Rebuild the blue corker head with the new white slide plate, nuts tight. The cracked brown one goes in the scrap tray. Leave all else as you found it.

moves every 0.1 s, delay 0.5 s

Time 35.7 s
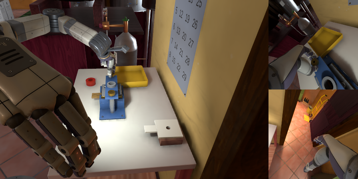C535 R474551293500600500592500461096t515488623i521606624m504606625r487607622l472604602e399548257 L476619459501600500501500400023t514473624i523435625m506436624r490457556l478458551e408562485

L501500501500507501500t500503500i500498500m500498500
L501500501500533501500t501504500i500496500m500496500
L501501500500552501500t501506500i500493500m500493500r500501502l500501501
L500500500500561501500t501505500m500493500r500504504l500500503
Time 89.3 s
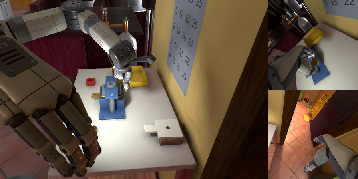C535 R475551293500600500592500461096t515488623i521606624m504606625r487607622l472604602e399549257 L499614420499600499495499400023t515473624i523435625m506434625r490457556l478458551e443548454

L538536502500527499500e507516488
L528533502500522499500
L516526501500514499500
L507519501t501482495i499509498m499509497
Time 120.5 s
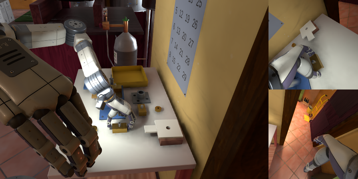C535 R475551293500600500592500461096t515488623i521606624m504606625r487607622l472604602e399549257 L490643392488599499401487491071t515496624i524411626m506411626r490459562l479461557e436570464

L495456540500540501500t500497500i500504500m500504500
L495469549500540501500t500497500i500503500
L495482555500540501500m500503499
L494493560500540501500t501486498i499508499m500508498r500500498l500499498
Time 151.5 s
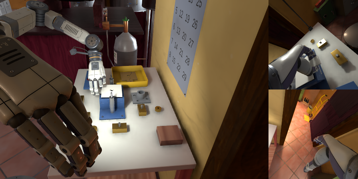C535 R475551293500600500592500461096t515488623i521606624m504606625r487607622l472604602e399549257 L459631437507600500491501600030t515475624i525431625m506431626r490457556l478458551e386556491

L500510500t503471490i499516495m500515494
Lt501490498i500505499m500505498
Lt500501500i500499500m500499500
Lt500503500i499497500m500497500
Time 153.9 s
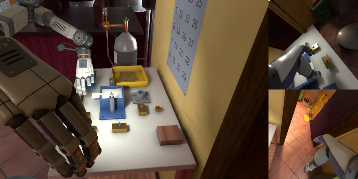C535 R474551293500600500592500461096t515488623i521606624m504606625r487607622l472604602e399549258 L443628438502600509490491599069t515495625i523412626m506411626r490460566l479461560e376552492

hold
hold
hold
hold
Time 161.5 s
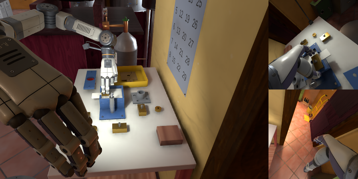C535 R475551293500600500592500461096t515488623i521606624m504606625r487607622l472604602e399549257 L471626443497599512491488599070t515496625i524411626m507411626r490458563l478460558e400558488

L470519456t500497500
L471521455501501499500t500500499
L471523457t500494499i499504499m500503499r500499499l500500499
L474526462501501500500t500498500i500500499m500500499r500499500l500499500
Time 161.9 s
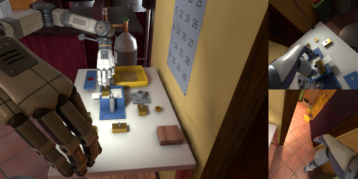C535 R475551293500600500592500461096t515488623i521606624m504606625r487607622l472604602e399549257 L467615437497599512491487599048t515485625i524422626m507423626r490460566l479461560e397557489

L479528470i500499500
L486527479m500499500l500500501
L493522489t500501500
L498514496500500499500
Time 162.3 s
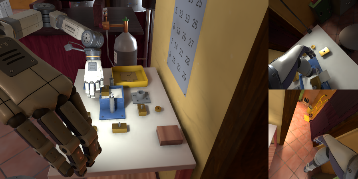C535 R475551293500600500592500461096t515488623i521606624m504606625r487607622l472604602e399549257 L457622420498599515492485599044t515484624i524425626m507424626r490460566l479461560e397557489

hold
L500502500
hold
hold
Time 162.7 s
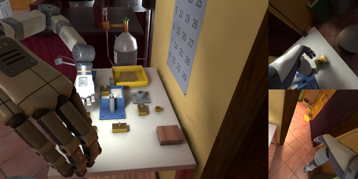C535 R475551293500600500592500461096t515488623i521606624m504606625r487607622l472604602e399549257 L449633409498599516493484598042t515481624i524424626m507425625r490459566l479461560e402559487

hold
hold
hold
L500507500500501500500
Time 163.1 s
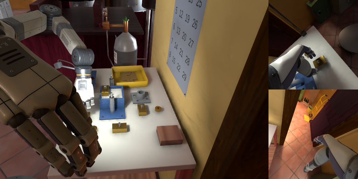C535 R475551293500600500592500461096t515488623i521606624m504606625r487607622l472604602e399549257 L449635409499599516493484598042t515482624i524424626m507425625r490459566l478461560e403559487

L500514500
L500519500
L500519500
L500517500
L499515500t500495500i500506500m500505500
L500509500
Lt500495500i500506500
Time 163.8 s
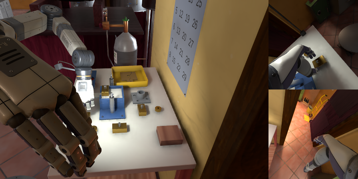C535 R475551293500600500592500461096t515488623i521606624m504606625r487607622l472604602e399549257 L449638409499599516493484599042t515482624i524424626m507425625r490459566l478461560e404560486

Lt500496500i500501500m499500500
Lt500494499i499504499m500503499l500500499
Lt501480495i499511497m500510497r500500497l501500497
Lt503468488i498519494m500516494
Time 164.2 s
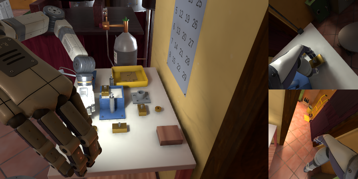C535 R475551293500600500592500461096t515488623i521606624m504606625r487607622l472604602e399549257 L449644409499599516494484599041t515481624i524425626m507426625r490459566l478461560e406561485

Lt504465486i498520494m499518493r500500497
Lt504464486i497521494m499518493r500500497l501500497
Lr500500497
Lr500500497
Lr500500497l500500498
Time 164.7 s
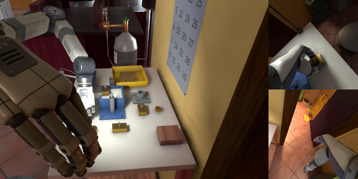C535 R475551293500600500592500461096t515488623i521606624m504606625r487607622l472604602e399549257 L449645409499599516493484599032t515476624i524430625m506429625r490459566l479461559e407561485

hold
L500499500r500499497l500499498
L500494501
L500486501
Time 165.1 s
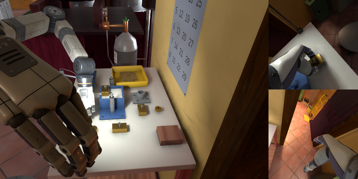C535 R475551293500600500592500461096t515488623i521606624m504606625r487607622l472604602e399549257 L449645409499599516493484599030t515475624i523431625m507430625r490459562l479461555e407561485

L503472502r499499498l500499499
L507458506
L513448512500499500500
L518447519r500499499l500499499
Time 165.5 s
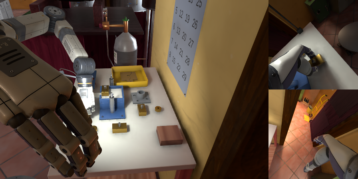C535 R475551293500600500592500461096t515488623i521606624m504606625r487607622l472604602e399549257 L449645409499599516494484599030t515475624i523431626m507431625r490459558l479460553e407561485

L525451526
L530457531
L535464536499499500500
L538472539
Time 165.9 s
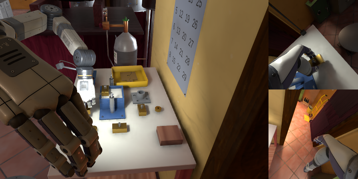C535 R475551293500600500592500461096t515488623i521606624m504606625r487607622l472604602e399549257 L451634411499599516493484599030t515475624i523431626m507431625r490458556l479459552e404559486

L540482542500499500500
L542491543
L541501542
L537512538500499500500
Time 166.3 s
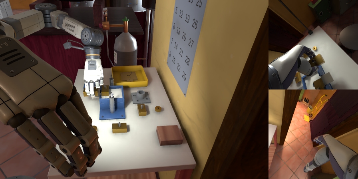C535 R475551293500600500592500461096t515488623i521606624m504606625r487607622l472604602e399549257 L460616421499599516493484599030t515475624i523431626m507431625r490457556l478458551e399557488

L527521528
L514527515
L504526504
L499520499
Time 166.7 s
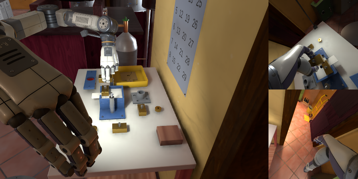C535 R475551293500600500592500461096t515488623i521606624m504606625r487607622l472604602e399549257 L475610438499599515492485599030t515475624i523431626m507431625r490457556l478458551e402558487

L499511499
hold
hold
L500499499
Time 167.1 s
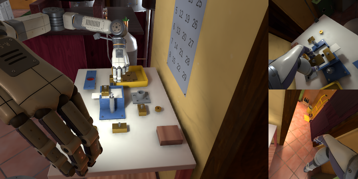C535 R475551293500600500592500461096t515488623i521606624m504606625r487607622l472604602e399549257 L484619447498599514491486599030t515475624i523431626m507431625r490457556l478458551e408561485

hold
hold
hold
L499498500
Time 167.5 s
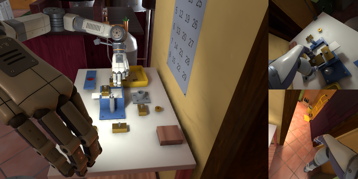C535 R475551293500600500592500461096t515488623i521606624m504606625r487607622l472604602e399549257 L484623447499599514491485599030t515475624i523431626m507431625r490457556l478458551e409561484

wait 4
L500501499500500502500
L500504498499499504500
L500507497
L500507499
L497505499
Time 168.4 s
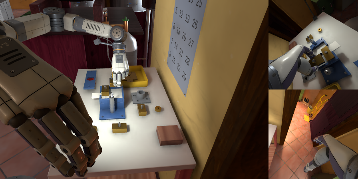C535 R475551293500600500592500461096t515488623i521606624m504606625r487607622l472604602e399549257 L484623447499599515491485598030t515475624i523431626m507431625r490457556l478458551e409561484

L494503500
L495502499
L498503500
L500505499
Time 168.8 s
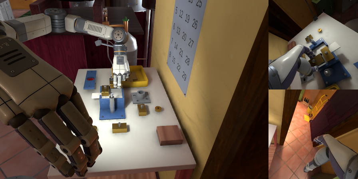C535 R475551293500600500592500461096t515488623i521606624m504606625r487607622l472604602e399549257 L484626446495599513490486599030t515475624i523431626m507431625r490457556l478458551e410562484

L500506500
L500506501
L501505502
L501504501
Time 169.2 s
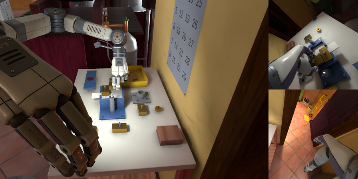C535 R475551293500600500592500461096t515488623i521606624m504606625r487607622l472604602e399549257 L483628446495599514490486599030t515475624i523431626m507431625r490457556l478458551e409562484

L500504500t502472491i499515496m499513496
Lt500490498i500505499m500505499
L499501500t500501500i500499500m500499500
L500501500t501503500i499497500m500497500
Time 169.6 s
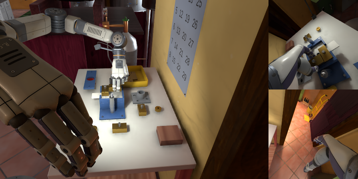C535 R475551293500600500592500461096t515488623i521606624m504606625r487607622l472604602e399549257 L483630447495599514490486599030t515475624i523431626m507431625r490457556l478458551e410562484

Lt501505500i499495500m500496499
Lt501506500i500494500m500494500r500500503l500502504
Lt500506500i500497500m500496500r500501504l500501503
Lt500503500m500499500r500502507l501502506
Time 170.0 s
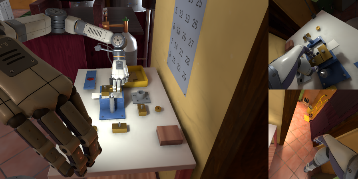C535 R475551293500600500592500461096t515488623i521606624m504606625r487607622l472604602e399549257 L483632447495599514490486599031t514476624i524430626m507430625r490457556l478458551e410562484

L500495500t499500500r500501504
L500485500t500498500r500500504l500500503
L500474500i501501499r500500502l500500502
L500466500r500500502l500500502
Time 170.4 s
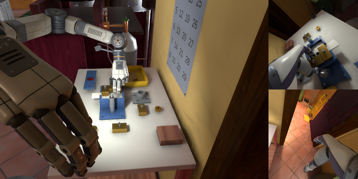C535 R475551293500600500592500461096t515488623i521606624m504606625r487607622l472604602e399549257 L483632447495599514490486599042t515482624i523424626m507424625r490458557l478459553e410562483

L501462493500494500500t500512500i500488500m499488500r500500502
L502463480500483500500t500513500i500486500m499487500r500500502
L504471463500471500500r500501501
L505484450500464499500t500505500m500496500r500501501
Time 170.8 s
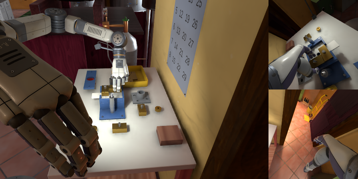C535 R475551293500600500592500461096t515488623i521606624m504606625r487607622l472604602e399549257 L483629447495599513490486599043t515482624i523424626m507424625r490459563l478460557e410562484

L506495442501461499500
L506500439500460499500
L506503439500459499500
Re499500500 L506509441500459499500e530510482
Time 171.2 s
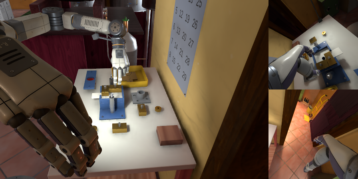C535 R475551293500600500592500461096t515488623i521606624m504606625r487607622l472604602e399549257 L484615442493599513477486596064t515492624i524414625m506414625r490459566l478461559e408560485

L506519445500459499500
L506530452500459498500
L504541461500461499500
L503544470500464499500
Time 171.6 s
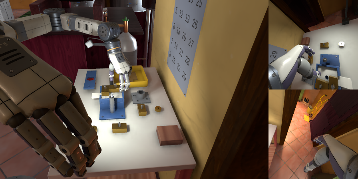C535 R475551293500600500592500461096t515488623i521606624m504606625r487607622l472604602e399549257 L486612421489599510433485573069t515495624i524411625m506411625r490460566l478461559e410561484

L502538480500470499500
L502527489500479499500
L501517495500487500500
hold
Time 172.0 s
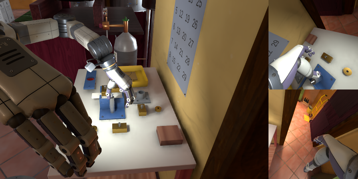C535 R475551293500600500592500461096t515488623i521606624m504606625r487607622l472604602e399548257 L489621400487599503405486528069t515495625i524411625m506411625r490460566l478461559e423566476

L499503500
hold
hold
hold
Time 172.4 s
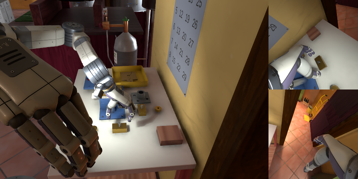C535 R475551293500600500592500461096t515488623i521606624m504606625r487607622l472604602e399548257 L490634393487599499401487493069t515495625i524411625m506411625r490460566l478461559e433573466

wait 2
L500507499
L500514499
L500520499
L501520500
L500519500
L500515501t500495500i500506500m500505500
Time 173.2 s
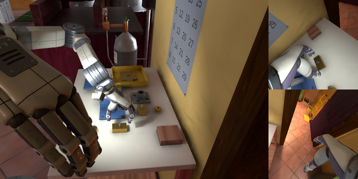C535 R475551293500600500592500461096t515488623i521606624m504606625r487607622l472604602e399549257 L490635392487599498401487491069t515495625i524411625m506411625r490460566l478461559e434574465

L500510500
L501504500500499500500t500495500i500506500m500505500
L500501500t500496500i500501500m500505500
L499500500501500500500t500501500m500505500
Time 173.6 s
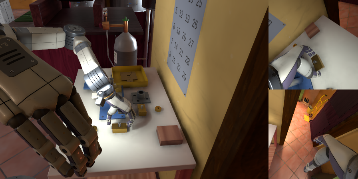C535 R475551293500600500592500461096t515488623i521606624m504606625r487607622l472604602e399549257 L490641392487599498401487491069t515495625i524411625m506411625r490460566l478461559e434576464

Lt501487499i499507500m500506499r500500499
Lt502472496i499515499m500512498r500500497l501500498
L500500500t503460490i498520497m500518495
Lt503461491r500500497l501500497
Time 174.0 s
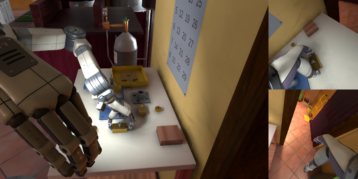C535 R475551293500600500592500461096t515488623i521606624m504606625r487607622l472604602e399549257 L490646392487599498401487490061t515491625i524416625m506416625r490460566l478461559e434578464

Lt503460490i498521497m499520495r500500497
Lr500500497l500500498
Lr500500497l500500498
hold
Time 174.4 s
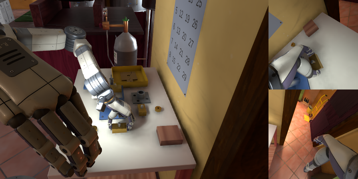C535 R475551293500600500592500461096t515488623i521606624m504606625r487607622l472604602e399549257 L490646392487599499401487490057t515490624i524418625m506418625r490460565l479461559e434578464

Lm500519495r500499497l500499498
L500499500
L500497500r500499498l500499498
L500491500
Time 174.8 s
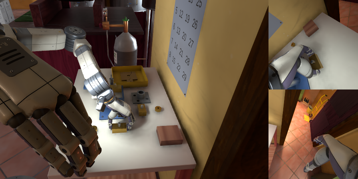C535 R475551293500600500592500461096t515488623i521606624m504606625r487607622l472604602e399549257 L490646392487599499401487490056t515489625i523418625m506419625r490460561l479461556e434578464

L500482501r499499498l500499498e500489503
L499467505e496486508
L496455510e492482513
L494448515t502460489r500498499e488483516
